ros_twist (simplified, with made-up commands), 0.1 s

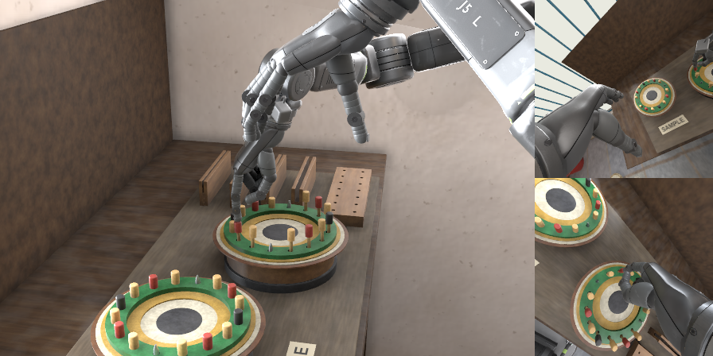R 505 3 156, -37 -7 -93, 92 11 -38, 0, tips 33 78 94, 29 111 121, 5 40 64, -10 37 59, -22 37 55. L 414 319 394, 0 0 -100, -100 5 0, 96, tips 15 12 123, 21 -106 124, 4 -106 125, -13 -107 122, -28 -104 102. Base. Camera 347 998 620, 15 -91 -39, -99 -16 0

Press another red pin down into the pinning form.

right_twist: {linear: {x: -0.020, y: -0.004, z: -0.062}, angular: {x: 0.00, y: 0.00, z: 0.00}}
right_gripper: {position: 0.000}
right_thumb: {thumb_x: 0.000, thumb_y: 0.000, thumb_z: 0.000}
right_index: {index_x: 0.000, index_y: 0.000, index_z: 0.000}
right_middle: {middle_x: 0.000, middle_y: 0.000, middle_z: 0.000}
right_ring: {ring_x: 0.000, ring_y: 0.000, ring_z: 0.000}
right_little: {little_x: 0.000, little_y: 0.000, little_z: 0.000}
left_twist: {linear: {x: -0.003, y: 0.000, z: 0.001}, angular: {x: 0.00, y: 0.00, z: 0.00}}
left_gripper: {position: 0.096}
left_thumb: {thumb_x: 0.000, thumb_y: 0.000, thumb_z: 0.000}
left_index: {index_x: 0.000, index_y: 0.000, index_z: 0.000}
left_middle: {middle_x: 0.000, middle_y: 0.000, middle_z: 0.000}
left_ring: {ring_x: 0.000, ring_y: 0.000, ring_z: 0.000}
left_little: {little_x: 0.000, little_y: 0.000, little_z: 0.000}
cmd_vel: {linear: {x: 0.000, y: 0.000}, angular: {z: 0.00}}
